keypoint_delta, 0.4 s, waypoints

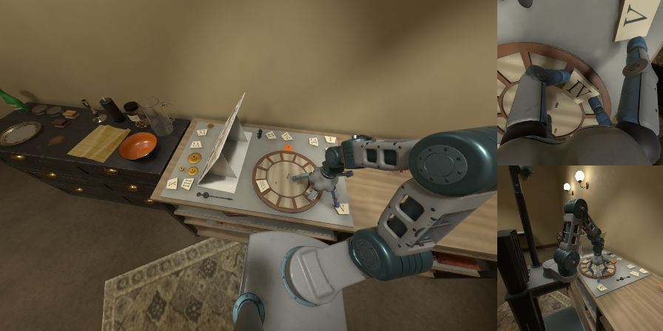R 299 682 336, 1 100 2, -63 2 -77, 54, tips 0 -37 158, 105 0 152, 0 36 157, -105 0 152. Base. Head 10 55. Camera 1556, 0 82 57, 100 0 0

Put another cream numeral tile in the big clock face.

R500507500491501489510501511t500502500i500500500m500498500r500500500 B500500500
